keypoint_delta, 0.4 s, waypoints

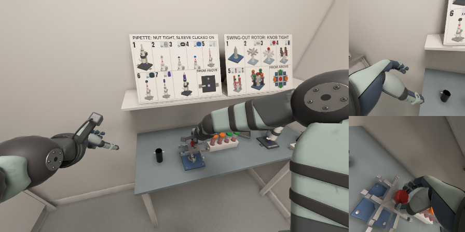R 105 463 416, 0 100 -1, -1 1 100, 36, tips 13 15 105, 20 64 106, 5 63 106, -8 34 56. L -207 269 249, 38 77 52, 81 0 -58, 72, tips 12 3 105, 20 -81 105, 5 -81 105, -8 -34 56. Base. Head -12 35. Camera 611, 0 58 82, 100 0 0

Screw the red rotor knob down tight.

R500500500506501522495500481t500509499i500492499m500493499r500500500 L500500501500501499500500499t500500500i500500500m500500500r500500500 B500500500 E500501
